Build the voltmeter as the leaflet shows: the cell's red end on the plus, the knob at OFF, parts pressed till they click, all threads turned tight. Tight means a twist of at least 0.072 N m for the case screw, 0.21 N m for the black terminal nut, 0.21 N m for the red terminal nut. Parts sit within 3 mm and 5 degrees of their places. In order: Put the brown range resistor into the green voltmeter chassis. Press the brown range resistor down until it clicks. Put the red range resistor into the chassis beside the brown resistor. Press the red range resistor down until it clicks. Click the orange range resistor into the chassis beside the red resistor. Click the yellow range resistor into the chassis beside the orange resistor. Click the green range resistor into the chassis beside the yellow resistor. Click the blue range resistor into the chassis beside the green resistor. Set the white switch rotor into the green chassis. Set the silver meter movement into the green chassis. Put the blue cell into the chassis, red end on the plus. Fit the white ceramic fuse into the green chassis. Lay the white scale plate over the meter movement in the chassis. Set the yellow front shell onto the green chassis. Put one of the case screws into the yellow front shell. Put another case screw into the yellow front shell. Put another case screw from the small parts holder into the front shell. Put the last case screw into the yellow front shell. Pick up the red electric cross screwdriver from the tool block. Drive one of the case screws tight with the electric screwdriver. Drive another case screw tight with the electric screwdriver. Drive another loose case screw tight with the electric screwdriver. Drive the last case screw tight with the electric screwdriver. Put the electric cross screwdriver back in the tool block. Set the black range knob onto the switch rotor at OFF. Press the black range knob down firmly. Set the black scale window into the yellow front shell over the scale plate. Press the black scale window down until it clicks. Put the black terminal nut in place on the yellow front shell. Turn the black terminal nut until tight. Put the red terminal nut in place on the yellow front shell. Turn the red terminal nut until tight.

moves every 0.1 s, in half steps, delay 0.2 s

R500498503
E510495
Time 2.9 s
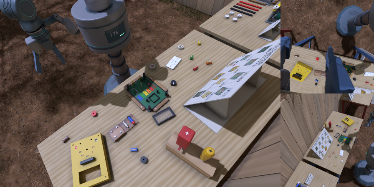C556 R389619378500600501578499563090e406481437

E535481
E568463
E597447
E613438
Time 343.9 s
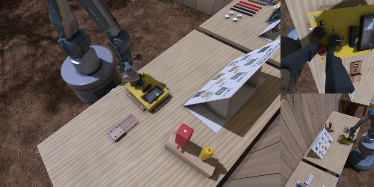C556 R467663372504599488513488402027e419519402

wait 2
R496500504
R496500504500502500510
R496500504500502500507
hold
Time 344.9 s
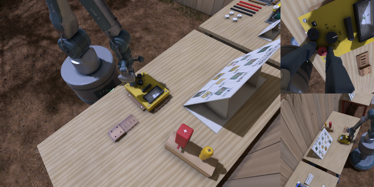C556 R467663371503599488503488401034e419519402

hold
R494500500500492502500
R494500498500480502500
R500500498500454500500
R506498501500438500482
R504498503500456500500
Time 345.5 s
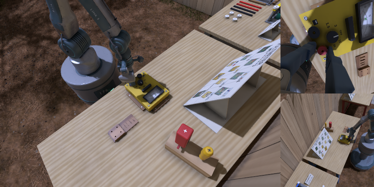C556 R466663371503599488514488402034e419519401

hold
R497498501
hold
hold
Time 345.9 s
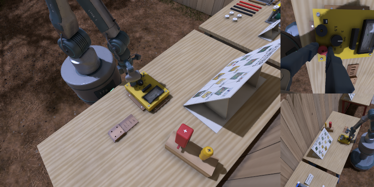C556 R467663371506599490539488409026e418519401

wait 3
R497496501500502500500
R497496501500506500500
R496498500500522500500
R494498500500534500500
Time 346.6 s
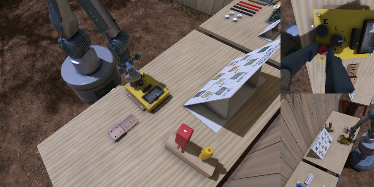C556 R467663371506599489538488408025e418519401

R494498498500526500500
R496498499
hold
hold
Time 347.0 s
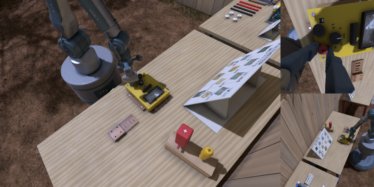C556 R467663371504599489523488403026e419519401

R496498499499522498500
R494498499500538498500
R496498499500528500500
R498498498498512500500
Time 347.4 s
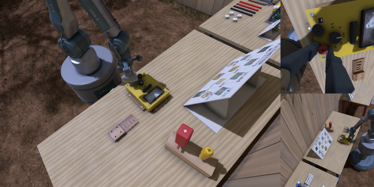C556 R466663371504599489514488402027e419519401

R500498498
hold
R500498498498502498510
R500498498498502498507
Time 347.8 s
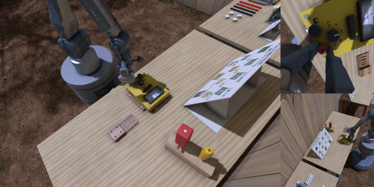C556 R466663371502599488506488401027e419519401

hold
hold
R498498502500500500500
R498498500
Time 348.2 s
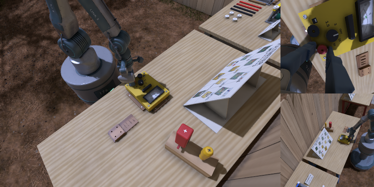C556 R466663371503599488505488401034e419519401

hold
hold
R498496500
hold
hold
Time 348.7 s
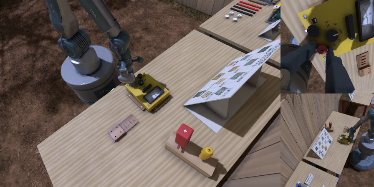C556 R466663371503599488505488401034e419519401

R500494500
R500488500
R498480502
R496474502
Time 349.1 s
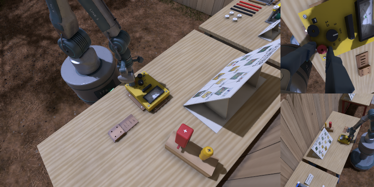C556 R466662371503599488505488401034e418518402

R498462500
R498446500
R498422500
R498406500500500500520
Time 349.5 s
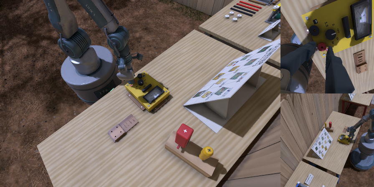C556 R466654371503599488505488401034e410517406

R496416502
R498438502
R500468500
R498488500
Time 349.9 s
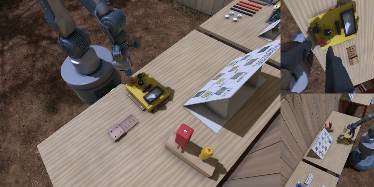C556 R466637371503599488505488401054e396516412

hold
hold
hold
hold
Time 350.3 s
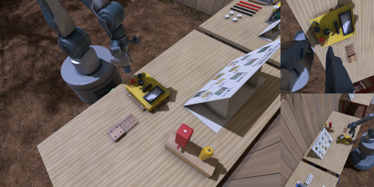C556 R466636371503599488505488401054e395516413

hold
hold
hold
hold
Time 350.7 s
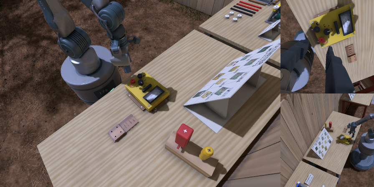C556 R466636371503599488505488401054e395516413

hold
hold
hold
hold
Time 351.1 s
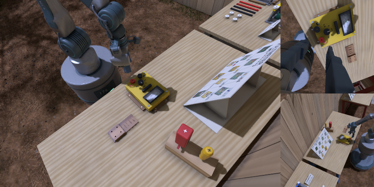C556 R466636371503599488505488401054e395516413

done
